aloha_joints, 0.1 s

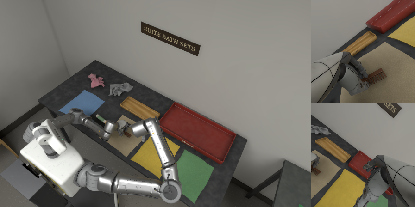R joints 59 87 -22 124 -96 91 -128, 479 -295 330, 0 0 -100, 100 0 0, 104, tips 9 -10 133, 25 112 135, 7 113 135, -11 113 131. L joints 51 21 -70 118 16 -104 89, 546 -37 33, 3 0 -100, -100 -2 -3, 13, tips 16 -34 134, 24 -58 134, 7 -67 135, -11 -46 60. Torso joints 671. Base. Camera -98 -641 1433, 56 30 -77, 53 -85 6
[0.891, 0.374, -1.229, 2.053, 0.281, -1.820, 1.550, 0.12, 0.016, -0.034, 0.134, 0.024, -0.058, 0.134, 0.007, -0.067, 0.135, -0.011, -0.046, 0.060, 1.028, 1.518, -0.392, 2.168, -1.672, 1.589, -2.237, 1.00, 0.009, -0.010, 0.133, 0.025, 0.112, 0.135, 0.007, 0.113, 0.135, -0.011, 0.113, 0.131, 0.671, 0.000, 0.000, 0.000]

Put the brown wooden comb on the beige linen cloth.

[0.883, 0.374, -1.237, 2.047, 0.272, -1.808, 1.551, 0.00, 0.016, -0.041, 0.132, 0.024, -0.058, 0.134, 0.006, -0.061, 0.133, -0.011, -0.046, 0.061, 1.027, 1.518, -0.392, 2.168, -1.672, 1.588, -2.237, 1.00, 0.009, -0.010, 0.133, 0.025, 0.112, 0.135, 0.007, 0.113, 0.135, -0.011, 0.113, 0.131, 0.671, 0.000, 0.000, 0.000]
